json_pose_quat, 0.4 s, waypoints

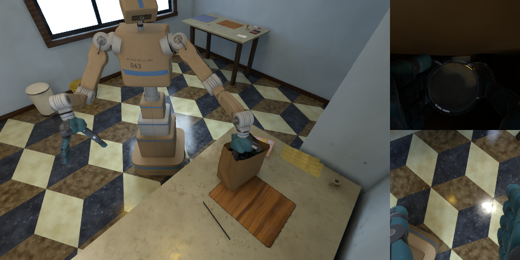R 647 -250 158, 39 24 -89, 42 -91 -6, 156, tips 0 -96 181, 43 93 184, 14 93 184, -14 93 184, -43 93 184. L 700 585 112, 29 10 -95, 55 -83 8, 74, tips 0 51 180, 43 -48 183, 14 -48 183, -14 -48 183, -43 -48 183. Camera 1305 304 972, -71 3 -71, 1 100 3
{"right": {"position": [0.647, -0.250, 0.158], "rotation": [0.077, -0.951, -0.204, -0.221], "gripper": 0.156, "thumb": [0.000, -0.096, 0.181], "index": [0.043, 0.093, 0.184], "middle": [0.014, 0.093, 0.184], "ring": [-0.014, 0.093, 0.184], "little": [-0.043, 0.093, 0.184]}, "left": {"position": [0.700, 0.585, 0.112], "rotation": [0.003, -0.944, -0.290, -0.155], "gripper": 0.074, "thumb": [0.000, 0.051, 0.180], "index": [0.043, -0.048, 0.183], "middle": [0.014, -0.048, 0.183], "ring": [-0.014, -0.048, 0.183], "little": [-0.043, -0.048, 0.183]}}

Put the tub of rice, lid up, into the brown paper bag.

{"right": {"rotation": [0.077, -0.950, -0.204, -0.222]}, "left": {"position": [0.701, 0.586, 0.107], "rotation": [0.005, -0.944, -0.291, -0.159], "gripper": 0.059, "thumb": [0.000, 0.038, 0.178], "index": [0.043, -0.042, 0.183], "middle": [0.014, -0.042, 0.183], "ring": [-0.014, -0.043, 0.183], "little": [-0.043, -0.043, 0.183]}}
